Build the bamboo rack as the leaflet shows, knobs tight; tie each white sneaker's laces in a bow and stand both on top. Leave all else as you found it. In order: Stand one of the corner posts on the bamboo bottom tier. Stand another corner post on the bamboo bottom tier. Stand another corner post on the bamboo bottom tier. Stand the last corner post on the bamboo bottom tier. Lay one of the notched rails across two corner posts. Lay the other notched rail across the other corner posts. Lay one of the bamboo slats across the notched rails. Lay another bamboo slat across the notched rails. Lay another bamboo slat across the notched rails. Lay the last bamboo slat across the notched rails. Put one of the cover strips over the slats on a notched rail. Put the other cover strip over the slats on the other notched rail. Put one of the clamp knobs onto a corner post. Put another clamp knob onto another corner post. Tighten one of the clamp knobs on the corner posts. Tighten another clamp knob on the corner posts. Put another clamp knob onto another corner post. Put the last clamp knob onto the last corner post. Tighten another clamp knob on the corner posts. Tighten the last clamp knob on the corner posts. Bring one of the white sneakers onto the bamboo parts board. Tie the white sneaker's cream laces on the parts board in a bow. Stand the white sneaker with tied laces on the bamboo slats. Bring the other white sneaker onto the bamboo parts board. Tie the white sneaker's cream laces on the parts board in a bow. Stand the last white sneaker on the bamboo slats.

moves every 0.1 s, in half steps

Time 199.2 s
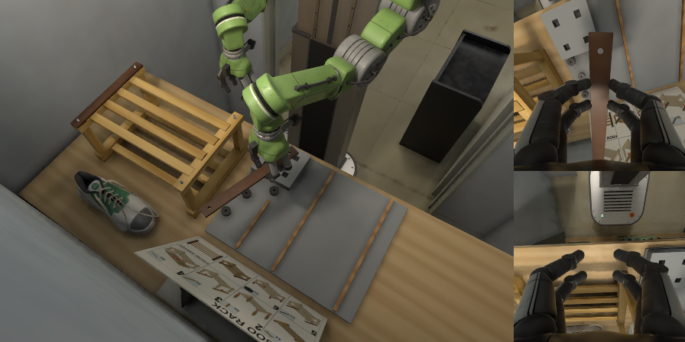C561 R474721448500600500583500444042t518471647i518529647m482529647r482472647e497675520 L496699367500600500563500422022t518519646i518481646m482481645r482519646e551661414

L440502576501468502500e487502518
L434502581501472502500e481500515
L429502580501474502500e472496512
L428502573501478502500e466494508
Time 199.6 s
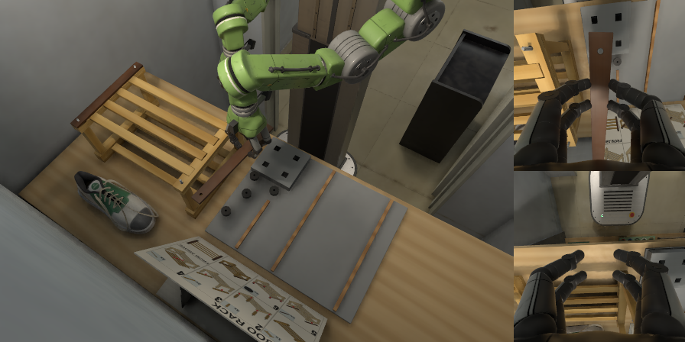C561 R474721448500600500583500444042t518471647i518529647m482529647r482472647e496675520 L483699383500600500578499438022t518519646i518481646m482481645r482519646e547661418

L438502559501482502500e470494507
L455500544501486502500e476494506
Re500500500 L477500525501492502500e488496504
hold
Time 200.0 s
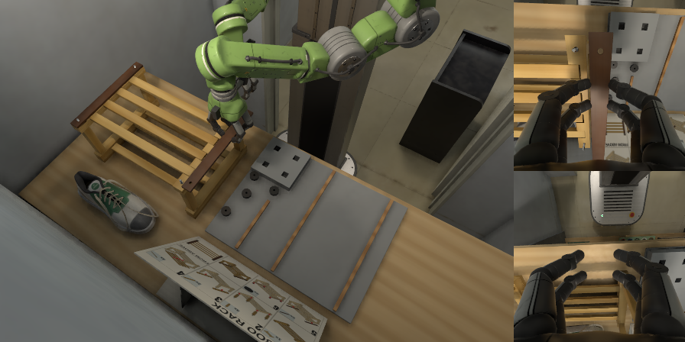C561 R474721448500600500583500444042t518471647i518529647m482529647r482472647e496675520 L472700393501600500584499446022t518519646i518481646m482481645r482519646e541659419

L503498501
hold
hold
hold
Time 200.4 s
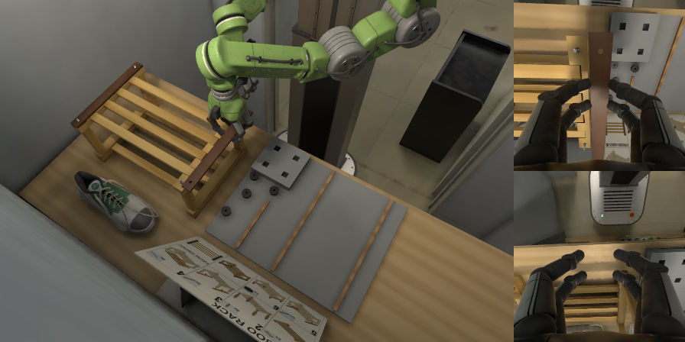C561 R474721448500600500583500444042t518471647i518529647m482529647r482472647e497675520 L473700393500600500584500446022t518519646i518481646m482481645r482519646e542659419

hold
L504500500
hold
hold
hold
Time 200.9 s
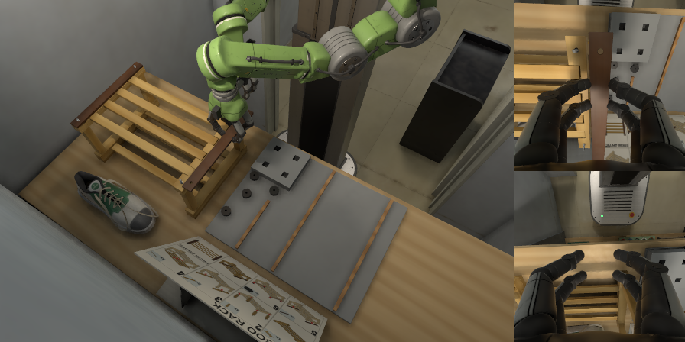C561 R474721448500600500583500444042t518471647i518529647m482529647r482472647e497675520 L473700393500600500584500446022t518519646i518481646m482481645r482519646e542660419

Re499512498 L485504510
L470508520498500501500t500481492i500527489e480504501
L464512526e478502505
L467510524e479502504
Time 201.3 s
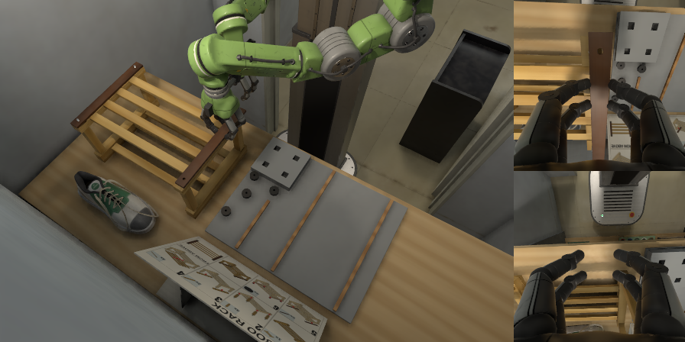C561 R474721448500600500583500444042t518471647i518529647m482529647r482472647e496676520 L467702397500600499584499446022t518519646i518481646m482481646r482519646e538660419

L481514515e488506502
L494514505499502503500i500526488m500525489r500474488
L503518501
L504518500t500482492i500526489r500475489
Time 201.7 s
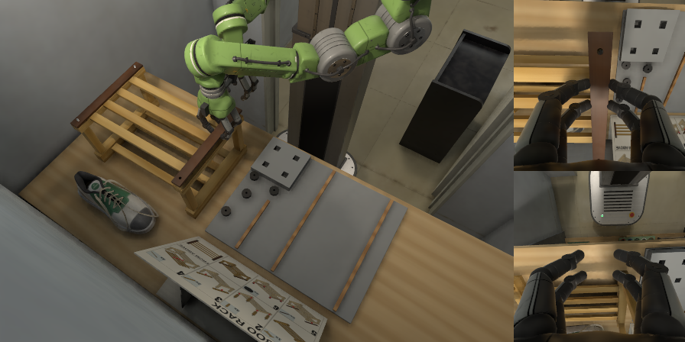C561 R474721448500600500583500444042t518471647i518529647m482529647r482472647e496677520 L465704399499600499584500446022t518519646i518481646m482481645r482519646e537661420

L504518500r500474489
Lt500481492i500527488m500526489r500473488
Lt500480491i500529487m500527487r500472487
Li500530486m500528487r500471486
